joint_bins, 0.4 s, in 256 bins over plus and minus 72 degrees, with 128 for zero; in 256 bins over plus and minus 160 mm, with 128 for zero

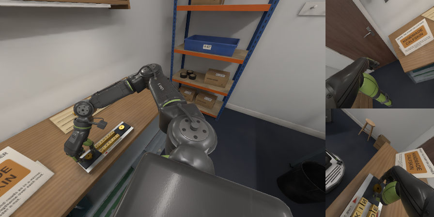R joints 94 55 -108 103 118 -47 -49, 437 -166 55, -2 1 -100, 13 99 1, 15, tips 16 25 124, 15 65 126, 7 44 67, -10 41 60, -21 40 54. L joints 99 81 -49 121 94 -104 39, 350 352 344, 0 0 -100, -100 0 0, 96, tips 15 12 123, 21 -106 124, 4 -106 125, -13 -107 122, -28 -104 102. Torso joints 362. Base. Head -70 42. Camera 50 -78 537, 25 -70 -67, -94 -34 0

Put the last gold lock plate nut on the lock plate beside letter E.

130 127 124 128 130 130 126 0 128 128 128 128 128 128 128 128 128 128 128 128 128 128 128 128 128 128 128 128 128 128 255 128 128 128 128 128 128 128 128 128 128 128 128 128 128 128 127 128 128 128 128 128
